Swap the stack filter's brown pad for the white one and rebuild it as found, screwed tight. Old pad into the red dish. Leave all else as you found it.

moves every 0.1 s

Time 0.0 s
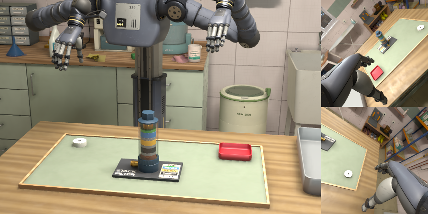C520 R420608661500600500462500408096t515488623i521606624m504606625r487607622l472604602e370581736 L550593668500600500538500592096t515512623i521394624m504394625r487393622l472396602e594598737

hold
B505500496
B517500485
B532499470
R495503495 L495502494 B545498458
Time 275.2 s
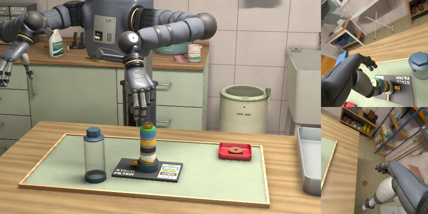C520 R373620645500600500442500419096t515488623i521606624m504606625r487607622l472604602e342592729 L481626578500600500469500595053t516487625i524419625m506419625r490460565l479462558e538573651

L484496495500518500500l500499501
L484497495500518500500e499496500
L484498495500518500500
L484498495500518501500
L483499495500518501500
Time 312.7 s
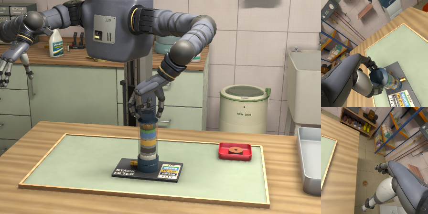C520 R373620645500600500442500419096t515488623i521606624m504606625r487607622l472604602e342591729 L491628581501600501600499505048t515485624i523422626m506422625r490459565l479461559e538574651

L500499501499449501500
L499500500499454500500
L499500500500457500500
L499500500500459500500
L500500500500460500500
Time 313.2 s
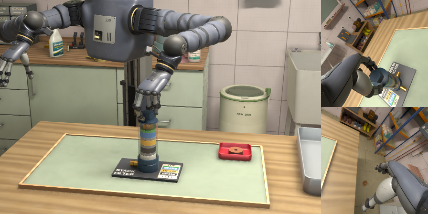C520 R373620645500600500442500419096t515488623i521606624m504606625r487607622l472604602e342591729 L491628581501600501565499576048t515485624i523422626m506422625r490460566l479461559e553577663

L500500500500459500500
L500500500499458500500
L500500500499457500500e492494493
L499499499500454500500
L499499499500449500500e475487478
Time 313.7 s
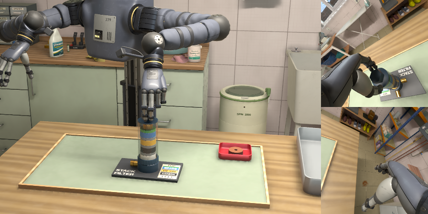C520 R373620645500600500442500419096t515488623i521606624m504606625r487607622l472604602e342591729 L491628581500600501490499599048t515485624i523422626m506422625r490460566l479461559e551575661

L500501500500445500500
L500499499500443499500e458484470
L500500499500443499500
L500500500500443499500e450487473
L500501501501443500500
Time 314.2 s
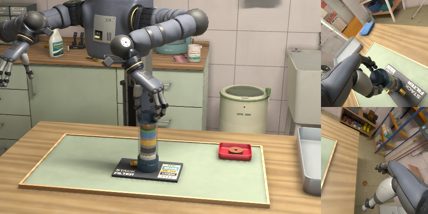C520 R373620645500600500442500419096t515488623i521606624m504606625r487607622l472604602e342591729 L491628581500600499409500541048t515485624i523422626m506422625r490460566l479461559e530569647

L500499500501443500500e450497480
L500500501501448500500
L499499501500457499500
L500500501500470499500t500495500i501506500m500505500
L500500500500486500500
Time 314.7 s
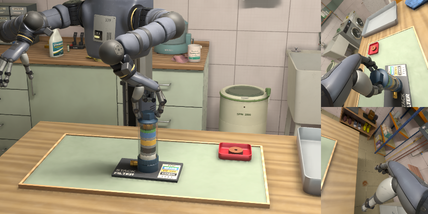C520 R373620645500600500442500419096t515488623i521606624m504606625r487607622l472604602e342591729 L491628581501600500406500466043t515483624i524425626m506424625r490460566l479461559e510570640

Lt500495500i500506500m500505500
L500499501500500500500t500496500i500507500m500505500
Lt500496500i500507500m500505500
L500500500t500501500i500507500m500505500
Li500502499m500502500
